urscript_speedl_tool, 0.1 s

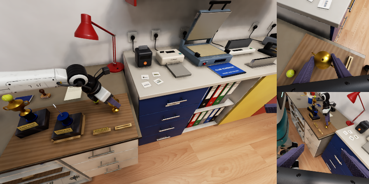R 289 220 100, -65 64 42, 43 -15 89, 128. L -131 451 391, 29 90 32, 74 0 -67, 57. Base. Camera 1299, 0 69 72, 100 0 0

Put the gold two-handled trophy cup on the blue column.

speedl(in_tool([0.000, 0.000, 0.000, 0.00, 0.00, 0.00]), a=5) # right
rq_move(0) # right
speedl(in_tool([-0.064, -0.108, -0.213, 0.61, 0.03, -1.17]), a=5) # left
rq_move(161) # left
set_base([0.000, 0.000, 0.00])
